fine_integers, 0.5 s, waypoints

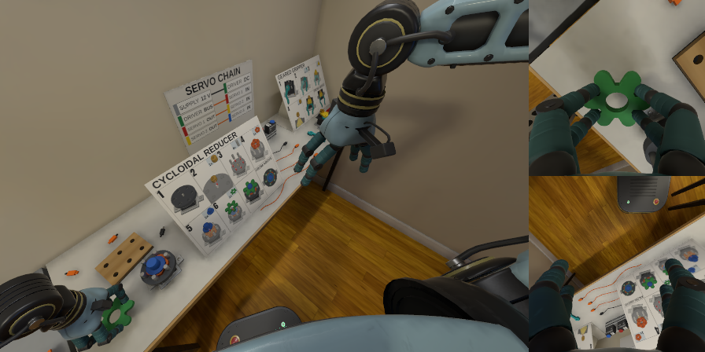R 343 -224 350, 0 0 -100, 0 100 0, 112, tips 19 -66 131, 19 66 131, -19 66 131, -19 -66 131. L 257 329 62, 0 0 -100, 100 -1 0, 40, tips 18 28 130, 19 -28 131, -19 -29 131, -19 28 131. Base. Camera 126 -20 629, 63 -17 -76, -26 -96 0
34333,-22403,35049,1,-31405,-19,11170,1859,-6584,13116,1857,6569,13122,-1857,6569,13122,-1857,-6569,13122,25713,32900,6178,-22344,-22048,-18,3969,1821,2833,13047,1857,-2756,13077,-1857,-2922,13075,-1857,2787,13073,0,0,0

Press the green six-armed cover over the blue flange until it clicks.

34392,-22412,35025,1,-31408,-31,11170,1859,-6583,13117,1857,6567,13123,-1857,6567,13123,-1857,-6567,13123,33430,24952,12935,-21581,-22764,4,2499,1854,1905,12830,1857,-1171,12631,-1857,-1364,12653,-1857,1183,12617,13,0,-4
